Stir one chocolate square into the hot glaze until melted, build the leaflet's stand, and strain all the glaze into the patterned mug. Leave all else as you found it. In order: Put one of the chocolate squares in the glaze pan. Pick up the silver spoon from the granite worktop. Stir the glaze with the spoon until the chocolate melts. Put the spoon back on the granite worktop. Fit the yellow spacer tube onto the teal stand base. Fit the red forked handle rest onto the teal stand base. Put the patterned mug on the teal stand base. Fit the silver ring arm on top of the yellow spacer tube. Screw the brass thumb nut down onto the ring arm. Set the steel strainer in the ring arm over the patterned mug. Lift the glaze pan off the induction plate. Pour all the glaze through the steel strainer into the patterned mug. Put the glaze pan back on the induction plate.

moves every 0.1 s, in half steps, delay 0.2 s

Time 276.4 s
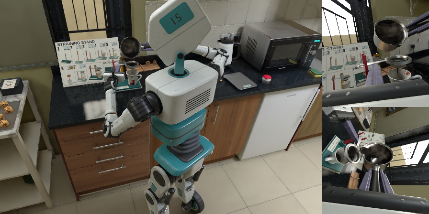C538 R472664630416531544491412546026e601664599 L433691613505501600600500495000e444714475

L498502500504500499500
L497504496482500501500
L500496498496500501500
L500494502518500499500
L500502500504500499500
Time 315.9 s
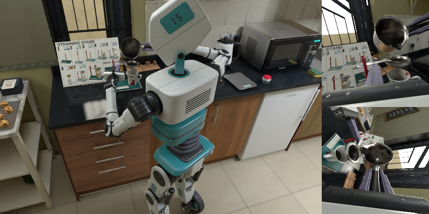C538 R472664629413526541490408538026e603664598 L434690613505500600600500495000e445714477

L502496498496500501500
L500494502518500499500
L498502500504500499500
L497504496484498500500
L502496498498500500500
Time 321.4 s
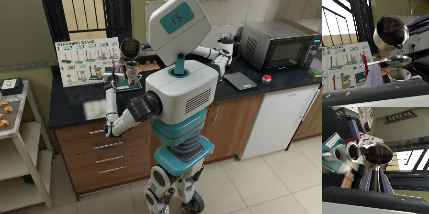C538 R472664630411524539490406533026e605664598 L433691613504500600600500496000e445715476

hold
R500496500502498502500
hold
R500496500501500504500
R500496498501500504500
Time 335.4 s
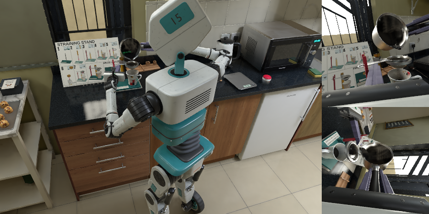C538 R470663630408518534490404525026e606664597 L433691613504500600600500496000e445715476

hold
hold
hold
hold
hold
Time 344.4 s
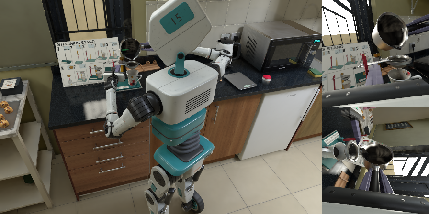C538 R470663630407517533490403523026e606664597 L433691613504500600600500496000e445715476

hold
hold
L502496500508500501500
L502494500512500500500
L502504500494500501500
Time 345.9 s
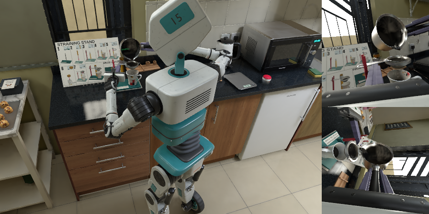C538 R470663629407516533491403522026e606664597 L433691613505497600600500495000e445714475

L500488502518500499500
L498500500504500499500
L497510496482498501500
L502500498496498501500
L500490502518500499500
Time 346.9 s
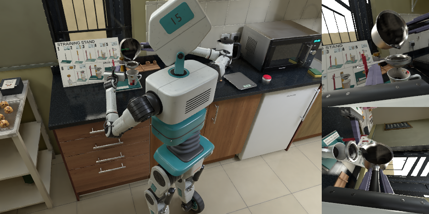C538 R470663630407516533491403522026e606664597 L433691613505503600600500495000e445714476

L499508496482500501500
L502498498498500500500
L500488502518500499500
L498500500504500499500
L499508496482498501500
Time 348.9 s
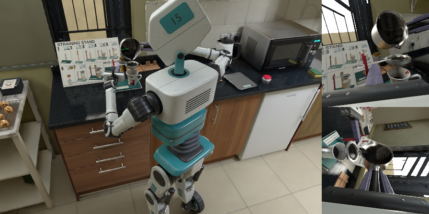C538 R470663629407516533491403522026e606664597 L433691613505504600600500495000e445714476

L497510496482498501500
L502500500496500501500
L500488502520500499500
L496496501512500498500
L498504498494500501500
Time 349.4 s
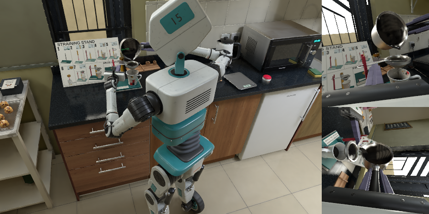C538 R470663629407516533491403522026e606664597 L434691613505500600600500495000e445714476

L502502498492500501500
hold
hold
hold
L502494500508500499500
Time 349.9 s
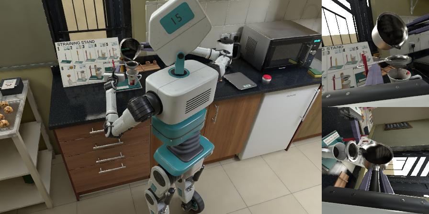C538 R470663629407516533491403522026e607664597 L433691613504500600600500496000e445714476

L502492502512500500500
L500502500494500501500
L499510496478500501500
L500500498496500499500
L500490502518500499500
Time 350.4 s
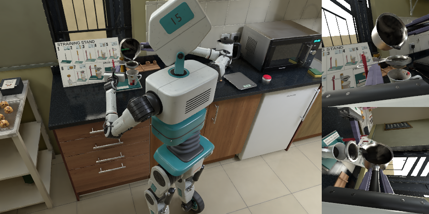C538 R470663630407516533491403522026e606664597 L433691613504501600600500496000e445714476

L498500500504500499500
L497508496482500501500
L502498498496500501500
L500490502518498499500
R500498500500498502500 L498502500504498499500
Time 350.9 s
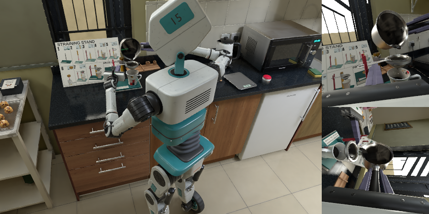C538 R470663629407516533491403522026e606664597 L434691613505502600600500495000e445714476

L499510496482500501500
L502498498496500501500
L500490502518500499500
L498500500504500499500
L497508496482500501500
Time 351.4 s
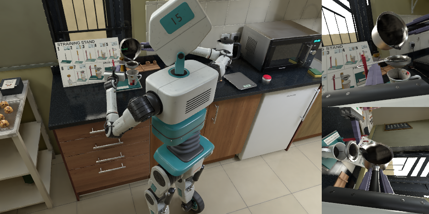C538 R470663630407516532491403522026e607664597 L434691613504497600600500496000e445715476

L502498498496500501500
L500490502518500499500
L498500500504500499500
L497510496482500501500
L502498498496500501500
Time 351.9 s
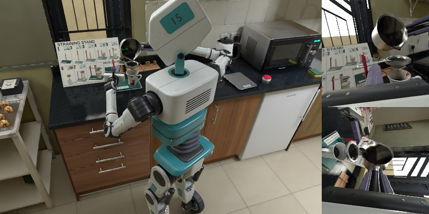C538 R470663630407517532490403522026e607664597 L433691613505497600600500495000e445714476

L500488502518500499500
L498500500504500499500
L497510496484498500500
L502498498498498500500
L502490502518500499500
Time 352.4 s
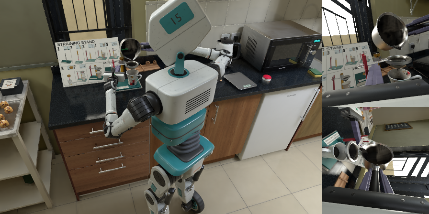C538 R470663630407517532490403522026e607664597 L433691613505501600600500495000e445714476

L498500500502500500500
L497510496482500501500
R502494500503500504500 L502498498496500501500
L500490502518500499500
R500498500500500502500 L498500500504500499500
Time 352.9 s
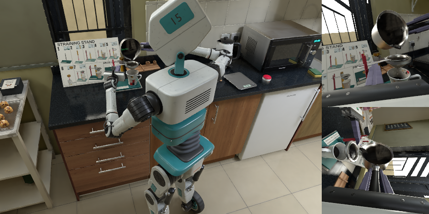C538 R470663630407516532491403522026e607664597 L433691613504502600600500495000e445714476

L497510496482500501500
L502498500496500501500
L502488502518500499500
L498500498504500499500
L497510496484498500500
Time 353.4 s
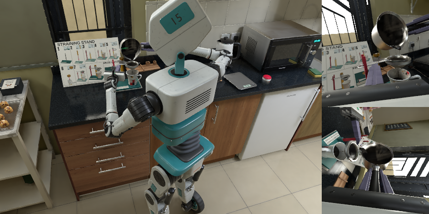C538 R471663630407516532491403521026e607664597 L433691613505500600600500495000e445714476

L502498500498500500500
L502490502518500499500
R498496498 L498500498502500500500
L499510496482500501500
L500498500498500500500
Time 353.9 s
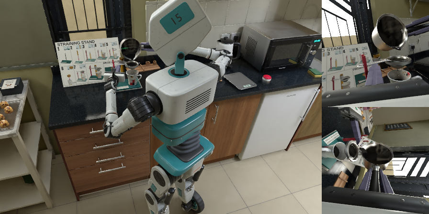C538 R470663630407516532491403522026e607664597 L433691613505499600600500495000e445714475

L500488502518500499500
L498500498502498500500
L499508496482498501500
L502498500498500500500
L500490502520500499500
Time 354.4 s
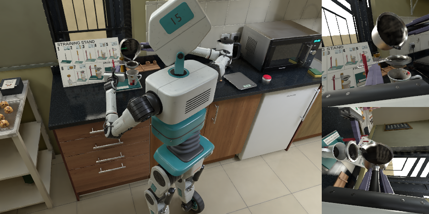C538 R470663629407516532491403521026e607664597 L433691613504501600600500496000e445714476

L496498501512500498500
L498504498494500501500
L502502498490500501500
hold
hold
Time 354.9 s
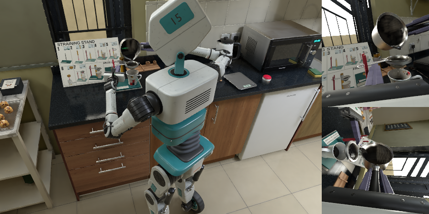C538 R470663629407516532491403521026e607664597 L433691613504499600600500496000e445714475

hold
hold
L500498500508500499500
L500498500512500500500
L502502500496500501500
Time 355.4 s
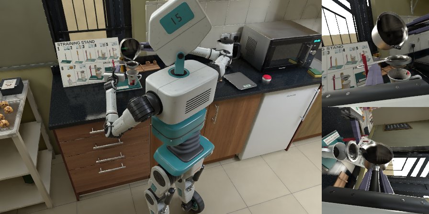C538 R470663629407516532491403521026e607664597 L433691613504498600600500496000e445714475

L500504498480500501500
L500500498496500501500
L500496500516500500500
L498502500502500500500
L500502498484500500500
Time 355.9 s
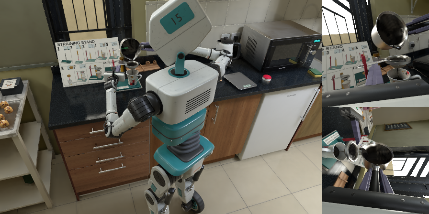C538 R470663629407516532491403521026e607664597 L433692613505499600600500495000e445714476

L502498500498500500500
L500494502518500499500
L498502498502500500500
L497502496482498501500
L502498500496498501500
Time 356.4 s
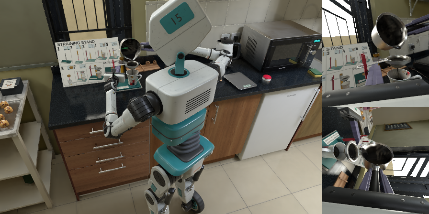C538 R470663629407516532491403521026e607664597 L433692614505497600600500495000e444714475

L502496502518500499500
L498502498504500499500
L495502497484500500500
L502498500496500501500
L502496502516500500500
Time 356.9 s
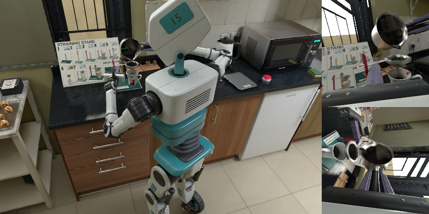C538 R470663629407516532491403521026e607664597 L433692613504501600600500496000e445714475

L498502498504500499500
L497502496484500500500
L502498500496500501500
L500496502518500499500
L498502498504500499500
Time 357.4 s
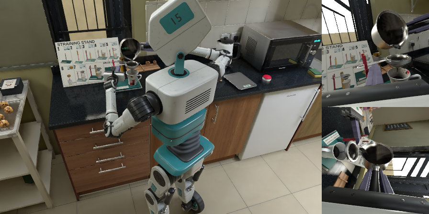C538 R470663629407516532491403521026e607664597 L434691613505502600600500495000e445714476

L497502496482498501500
L502498500496500501500
L500496502518500499500
L496502499504500499500
L497502496482500501500
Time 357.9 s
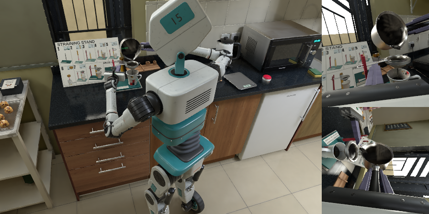C538 R470663629407516532491403521026e607664597 L434691613505499600600500495000e445714476

L502498500496500501500
L502496502518498499500
L498502498504498499500
L497502496482500501500
L502498500496500501500
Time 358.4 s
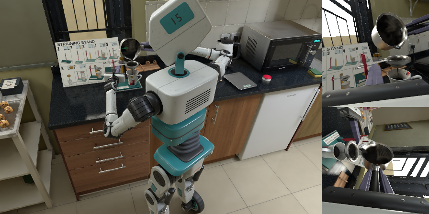C538 R470663629407516532491403522026e607664597 L433692613504497600600500496000e444714475

L500496502518500499500
L498502498504500499500
L497502496482500501500
L502500500496500501500
L500496502518500499500
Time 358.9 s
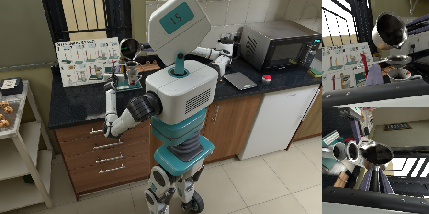C538 R470663629407516532491403521026e607664597 L433692613505503600600500495000e445714476

L498504498504500499500
L497502496482498501500
R502496500501500504500 L502498500496500499500
L502494502518500499500
L498502498504500499500
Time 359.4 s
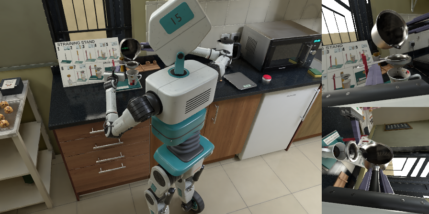C538 R470663629407516532491403521026e607664597 L433691613504503600600500495000e445714476

L497504496482500501500
L500498500496500501500
L500494502520498499500
L498502500512498498500
L498502498494500501500
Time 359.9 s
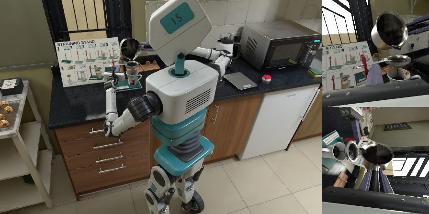C538 R470663629407515532491403521026e607664597 L433691613505499600600500495000e445714476

L500500498490500501500
hold
hold
hold
hold
